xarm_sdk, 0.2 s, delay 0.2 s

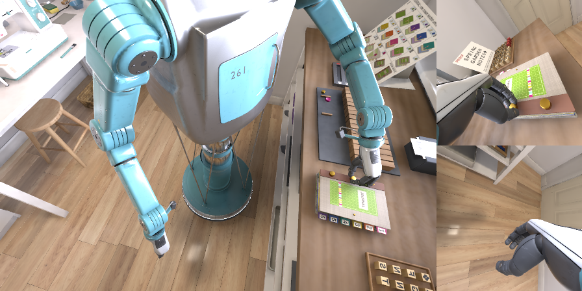R 145 -444 619, -51 -21 -84, 86 -24 -46, 40, tips 15 19 125, 21 74 125, 4 75 126. L 495 203 810, 0 1 -100, -89 46 1, 9, tips 16 -35 124, 24 -58 125, 6 -60 126. Base. Camera 396 -347 1464, -41 37 -84, 67 74 0
right.set_servo_cartesian([144.6, -443.7, 619.3, -151.2, 17.2, 83.8])
right.set_gripper_position(354)
right.move_thumb(14.9, 19.4, 124.6)
right.move_index(21.1, 74.2, 125.3)
right.move_middle(4.1, 74.5, 125.6)
left.set_servo_cartesian([495.4, 202.9, 810.2, 179.7, 0.5, -117.3])
left.set_gripper_position(83)
left.move_thumb(15.5, -35.0, 124.4)
left.move_index(24.3, -58.2, 125.4)
left.move_middle(6.4, -60.5, 125.8)
base.move(0.0, 0.0, 0.0)

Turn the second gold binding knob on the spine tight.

right.set_servo_cartesian([144.3, -444.0, 619.1, -151.2, 17.2, 83.8])
right.set_gripper_position(359)
right.move_thumb(14.9, 18.8, 124.9)
right.move_index(21.1, 73.9, 126.0)
right.move_middle(4.2, 74.7, 125.6)
left.set_servo_cartesian([496.6, 204.8, 810.2, 179.6, 0.3, -150.3])
left.set_gripper_position(0)
left.move_thumb(16.0, -45.3, 121.5)
left.move_index(23.3, -54.1, 124.4)
left.move_middle(6.2, -53.7, 123.2)
base.move(-0.1, -0.2, 0.0)
